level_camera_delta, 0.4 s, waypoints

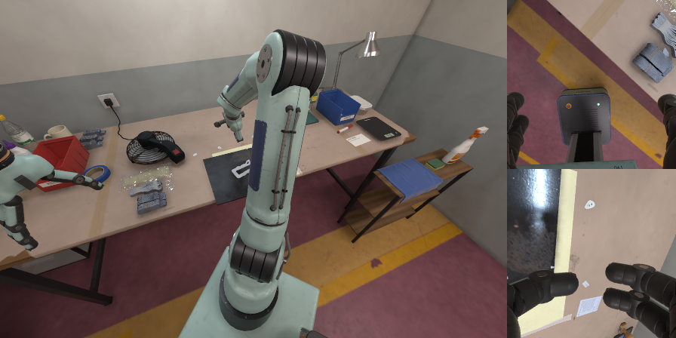R -96 550 765, -7 83 55, -40 -53 75, 27, tips 0 -25 159, 15 24 160, -15 24 160. L -503 438 252, 0 100 0, 41 0 91, 152, tips 0 92 177, 15 -91 178, -15 -91 178. Camera 705, 0 74 67, 100 0 0

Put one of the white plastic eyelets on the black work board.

R377542436460462496499t500500500i500500500m500500500 L500500500
